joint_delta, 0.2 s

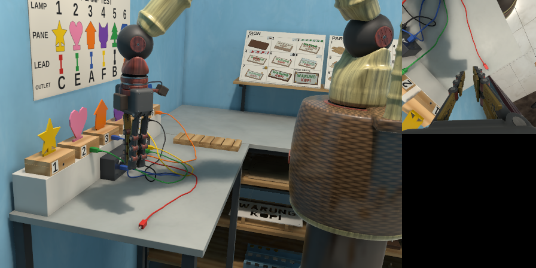R joints -32 32 33 75 -1 39 -25, 577 344 148, 1 0 -100, -85 53 -1, 22. Torso joints 342. Base. Camera 206 1171 471, 23 -94 -27, -97 -25 6

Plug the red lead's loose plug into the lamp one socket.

R479507509503500484420500 B500500500
